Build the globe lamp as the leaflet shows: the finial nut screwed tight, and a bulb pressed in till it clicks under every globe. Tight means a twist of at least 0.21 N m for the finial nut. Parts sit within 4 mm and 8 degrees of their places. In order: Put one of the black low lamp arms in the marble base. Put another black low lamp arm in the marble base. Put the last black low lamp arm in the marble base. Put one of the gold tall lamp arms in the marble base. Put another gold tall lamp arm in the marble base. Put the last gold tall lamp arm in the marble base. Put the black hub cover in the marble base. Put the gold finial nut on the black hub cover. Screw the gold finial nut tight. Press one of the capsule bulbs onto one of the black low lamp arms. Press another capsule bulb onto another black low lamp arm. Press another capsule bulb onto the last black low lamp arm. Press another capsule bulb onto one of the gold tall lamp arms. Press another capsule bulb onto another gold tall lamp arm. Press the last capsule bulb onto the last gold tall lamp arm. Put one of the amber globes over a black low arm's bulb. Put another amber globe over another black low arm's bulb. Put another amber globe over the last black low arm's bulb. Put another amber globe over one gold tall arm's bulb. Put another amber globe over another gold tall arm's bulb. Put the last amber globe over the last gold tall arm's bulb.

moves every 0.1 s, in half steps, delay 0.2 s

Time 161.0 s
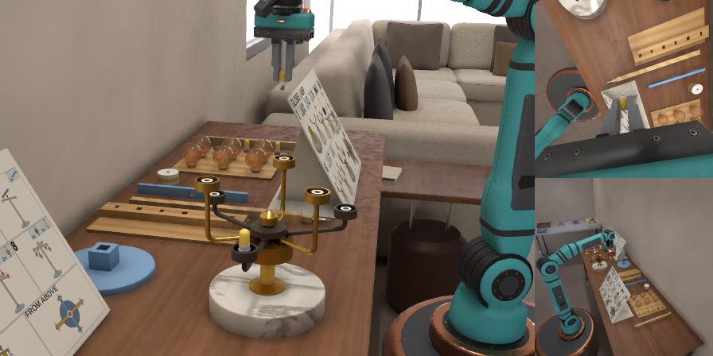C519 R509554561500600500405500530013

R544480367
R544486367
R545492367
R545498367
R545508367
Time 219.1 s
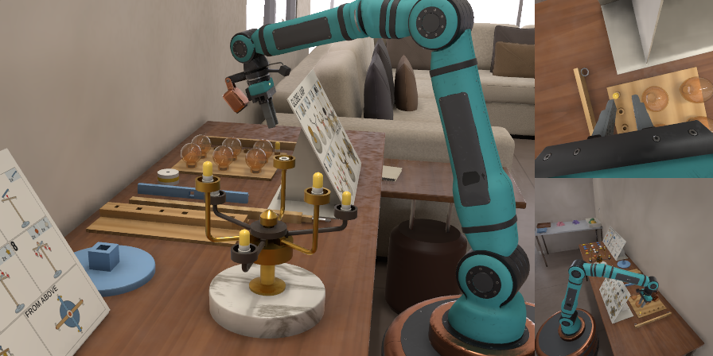C519 R506612691531595492479499402029

R500504502
hold
hold
hold
hold
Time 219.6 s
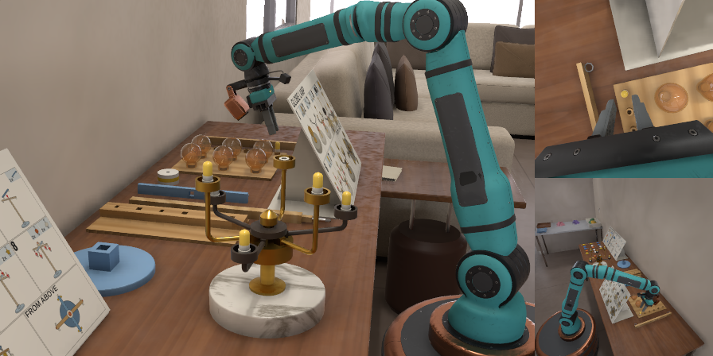C519 R506615694531595493479500402029

hold
R499498496
hold
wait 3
R507512496
R511530496
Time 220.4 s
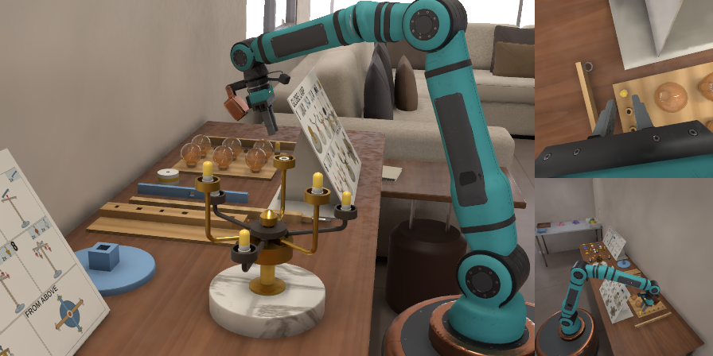C519 R506616693531595493479500402029

R517542494
R515544495
R515538495
R511530496500500500500
hold
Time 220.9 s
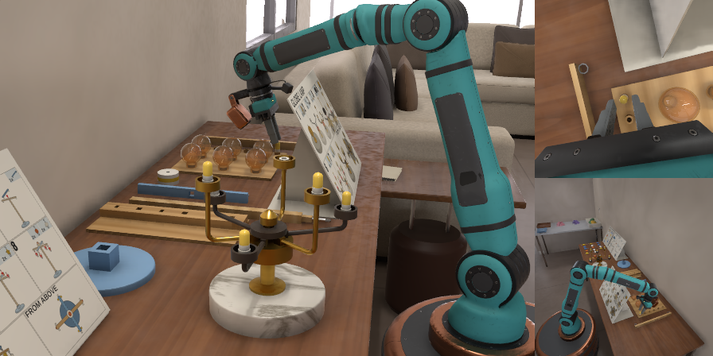C519 R508624693531595493479500402029

R504506499
R502500500
R502498500500500500471
hold
hold
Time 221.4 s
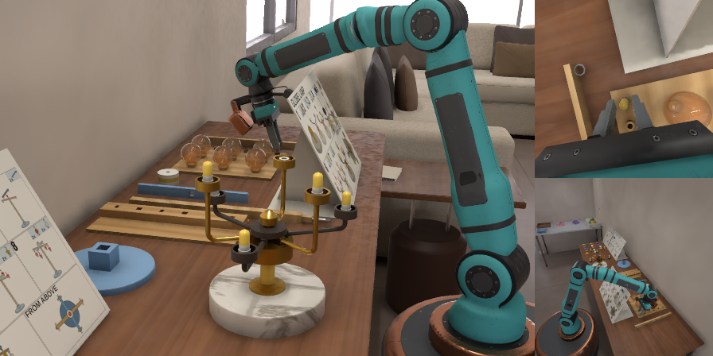C519 R509626693532595493479500402023

hold
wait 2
R502476498
R501450496
R501414494
R502390489
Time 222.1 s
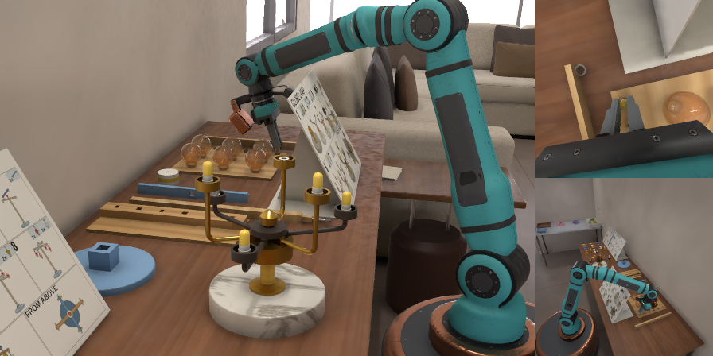C519 R509623693532595493479500402013

R501374484
R501368475
R500368463
R500370453
R501374438
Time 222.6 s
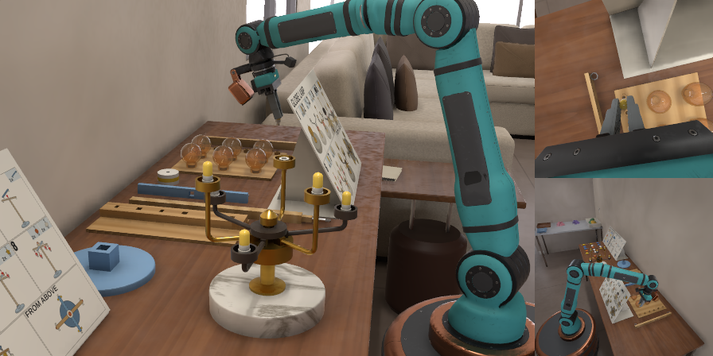C519 R509598689531595493479500402013

R501382426
R502392414
R502402402
R500414392
R500424384
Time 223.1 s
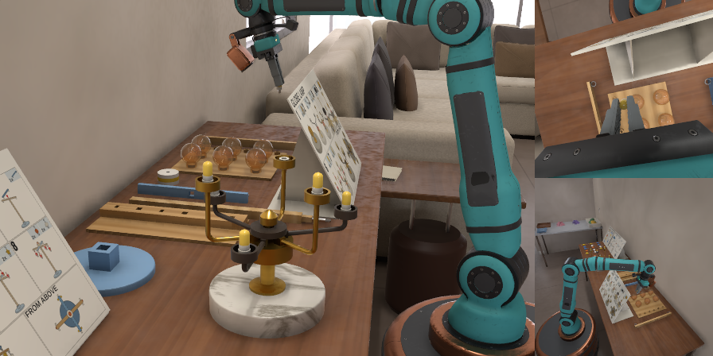C519 R509573673532595493479500402013

R501436377
R502446373
R501458369498502500500
R501466367
R500476365
